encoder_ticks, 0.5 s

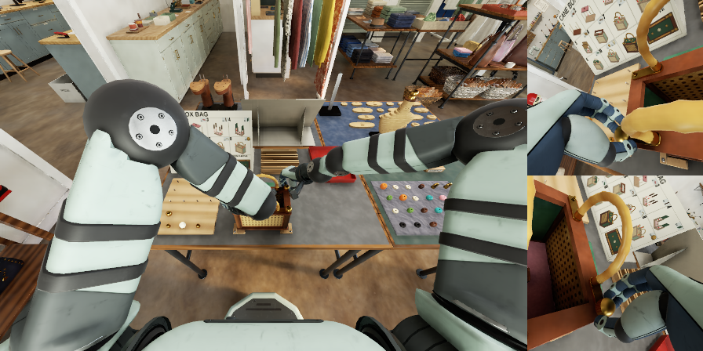R joints 129 21 31 112 15 8 -41, 514 -92 148, -1 0 -100, 83 56 -1, 19, tips 13 24 104, 20 57 105, 5 56 105, -8 34 54. L joints 135 -13 44 121 60 -6 71, 425 92 148, 0 0 -100, -71 -70 0, 19, tips 13 -24 105, 20 -56 105, 5 -55 105, -9 -34 55. Torso joints 744. Base. Head 0 50. Camera 131 -4 680, 64 0 -77, 0 -100 0
3512,2283,2402,3318,2215,2138,1584,19,13,24,104,20,57,105,5,56,105,-8,34,54,3580,1903,2551,3422,2732,1985,2861,19,13,-24,105,20,-56,105,5,-55,105,-9,-34,55,744,0,0,2048,2047,2621

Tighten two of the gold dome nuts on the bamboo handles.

3522,2197,2442,3342,2380,2226,1910,0,14,37,101,19,51,104,5,50,103,-8,34,53,3606,1954,2521,3514,2651,2163,2676,0,15,-44,98,19,-47,102,5,-45,101,-9,-34,54,744,0,0,2048,2049,2621
